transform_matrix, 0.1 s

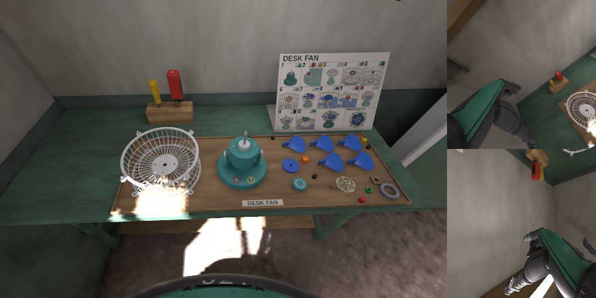R 619 -150 1433, 87 10 49, 25 76 -60, 72, tips 15 -12 123, 15 105 124, 6 43 75, -10 40 67, -22 39 60. L 460 391 1487, 1 0 -100, -100 0 -1, 96, tips 15 12 123, 21 -106 124, 4 -106 125, -13 -107 122, -28 -104 102. Base. Head 0 49. Camera 88 0 1425, 64 0 -77, 0 -100 0
right matrix: 0.430 0.255 0.866 0.619 -0.646 0.757 0.098 -0.150 -0.631 -0.601 0.490 1.433; gripper: 0.072; thumb: 0.015 -0.012 0.123; index: 0.015 0.105 0.124; middle: 0.006 0.043 0.075; ring: -0.010 0.040 0.067; little: -0.022 0.039 0.060
left matrix: 0.000 -1.000 0.010 0.460 -1.000 0.000 -0.002 0.391 0.002 -0.010 -1.000 1.487; gripper: 0.096; thumb: 0.015 0.012 0.123; index: 0.021 -0.106 0.124; middle: 0.004 -0.106 0.125; ring: -0.013 -0.107 0.122; little: -0.028 -0.104 0.102
base: 0.000 0.000 0.000
head: 0.000 0.850

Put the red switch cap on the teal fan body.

right matrix: -0.022 0.155 0.988 0.611 -0.463 0.874 -0.148 -0.216 -0.886 -0.461 0.052 1.332; index: 0.015 0.106 0.124; little: -0.021 0.039 0.060
head: 0.001 0.849
